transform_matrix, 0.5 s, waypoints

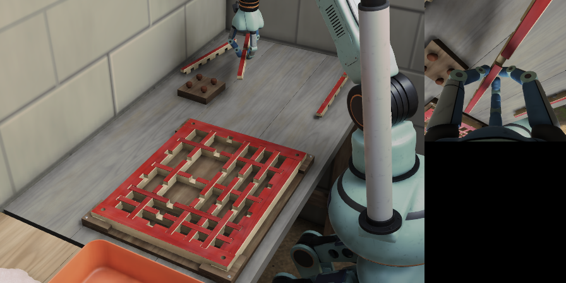R 450 -290 92, 2 -1 -100, -93 -36 -2, 15, tips 0 -19 147, 11 8 145, -11 8 145. Base. Camera -245 1161 889, 40 -71 -58, -87 -49 0
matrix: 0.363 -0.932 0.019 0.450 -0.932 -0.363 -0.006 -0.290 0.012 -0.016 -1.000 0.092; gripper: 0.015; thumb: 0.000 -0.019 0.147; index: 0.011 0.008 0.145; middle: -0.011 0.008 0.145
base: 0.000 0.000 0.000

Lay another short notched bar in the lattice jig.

matrix: 0.617 -0.787 0.026 0.409 -0.787 -0.616 0.015 -0.170 0.004 -0.029 -1.000 0.091; gripper: 0.001; thumb: 0.000 -0.011 0.143; index: 0.007 0.004 0.143; middle: -0.007 0.003 0.143
